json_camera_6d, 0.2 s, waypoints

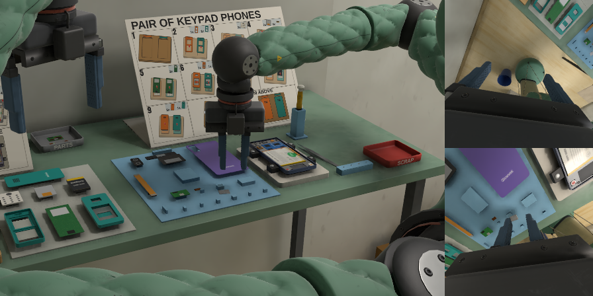R 22 28 1274, -1 91 41, 100 -1 5, 30. L -213 -49 837, -2 91 41, 64 -30 71, 110. Camera 604, 3 -91 -41
{"right": {"position": [0.022, 0.028, 1.274], "rotation": [-0.052, -0.405, 0.913, 0.999, -0.008, 0.054], "gripper": 0.030}, "left": {"position": [-0.213, -0.049, 0.837], "rotation": [-0.767, -0.278, 0.579, 0.642, -0.298, 0.707], "gripper": 0.110}}

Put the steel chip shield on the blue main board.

{"right": {"position": [0.006, 0.046, 1.267], "rotation": [-0.190, -0.407, 0.894, 0.981, -0.060, 0.182], "gripper": 0.030}, "left": {"position": [-0.213, -0.049, 0.837], "rotation": [-0.767, -0.279, 0.578, 0.642, -0.298, 0.707], "gripper": 0.110}}
